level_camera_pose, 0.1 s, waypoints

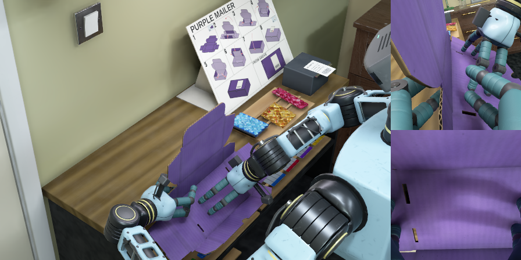R 82 1067 1142, -46 82 36, -63 -1 -78, 112, tips 18 -78 124, 19 77 124, -19 78 124, -19 -78 123. L -22 998 1070, 60 25 76, 74 20 -64, 27, tips 19 19 131, 19 -25 132, -19 -20 131, -19 19 131. Base. Camera 1879, 0 61 80, 100 -1 0
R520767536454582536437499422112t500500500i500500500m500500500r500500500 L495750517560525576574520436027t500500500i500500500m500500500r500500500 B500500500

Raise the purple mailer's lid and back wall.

R520768537455582536437499422112t500501501i500499500m500499501r500501501 L497754515560526575551560439007i500515496 B500501500
